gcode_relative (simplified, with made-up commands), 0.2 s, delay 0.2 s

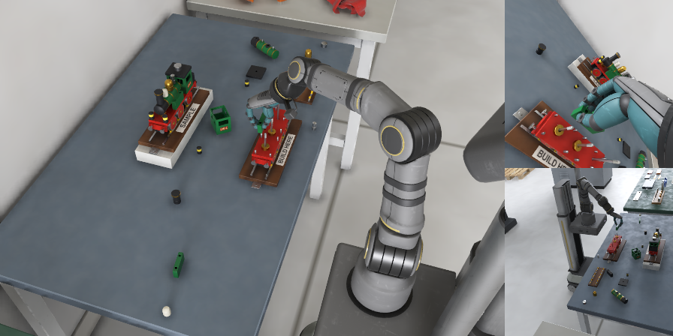R 434 -270 176, 0 -6 -100, 100 -2 1, 7, tips 13 29 104, 20 47 106, 5 48 105. Base. Camera 142 649 1061, 22 -64 -74, -95 -31 -1

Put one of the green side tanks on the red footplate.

G91 G1 X-4.6 Y-8.5 Z-27.7 A0.0 B0.0 C0.0 S0.0
